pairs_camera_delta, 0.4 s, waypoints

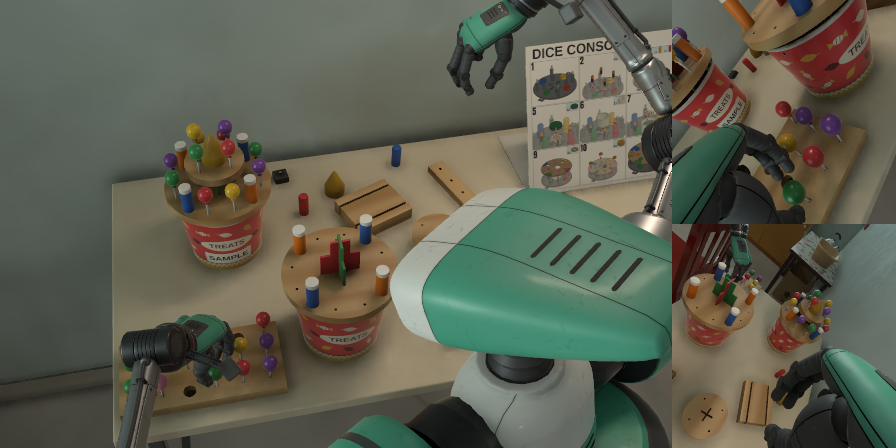R 234 -230 1264, 1 68 73, -98 16 -13, 22, tips 15 28 125, 24 65 126, 7 65 126, -10 40 66, -22 40 59. L -191 226 1222, 0 68 73, -33 69 -64, 33, tips 15 -23 124, 23 -71 125, 6 -71 125, -10 -40 66, -21 -39 59. Base. Camera 1126, 0 -68 -73

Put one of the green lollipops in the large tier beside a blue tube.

R: position x=+0 y=+0 z=+0 thumb thumb_x=+0 thumb_y=+0 thumb_z=+0 middle middle_x=+0 middle_y=+0 middle_z=+0 little little_x=+1 little_y=+0 little_z=+0 | L: position x=+0 y=+6 z=+6 rotation rx=+0.1 ry=+0.0 rz=+0.0 grip=-2 thumb thumb_x=+0 thumb_y=-2 thumb_z=+0 index index_x=+0 index_y=+2 index_z=+0 middle middle_x=+0 middle_y=+2 middle_z=+0 ring ring_x=+0 ring_y=+0 ring_z=+0 little little_x=+0 little_y=-1 little_z=-1
